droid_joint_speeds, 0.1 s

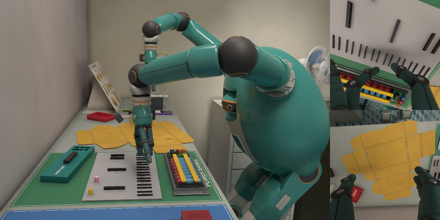R joints 154 64 -113 106 -55 77 151, 465 -130 210, 0 0 -100, 0 100 0, 126, tips 0 -75 146, 12 74 147, -12 74 147. L joints 116 79 -94 103 -80 79 -28, 509 292 59, -3 5 -100, 26 -96 -6, 66, tips 0 21 146, 12 -104 128, -12 -19 147. Torso joints 390. Base. Camera 538 1155 386, -11 -97 -22, -99 10 3

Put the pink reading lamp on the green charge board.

[0.00, 0.00, 0.00, 0.00, 0.00, 0.00, 0.00, 0.00, 0.000, 0.000, 0.000, 0.000, 0.000, 0.000, 0.000, 0.000, 0.000, -0.19, -0.31, 0.17, -1.10, 0.01, 0.05, -2.47, 0.48, 0.000, 0.000, 0.000, 0.000, 0.000, 0.000, 0.000, 0.000, 0.000, 0.000, 0.000, 0.000, 0.00]
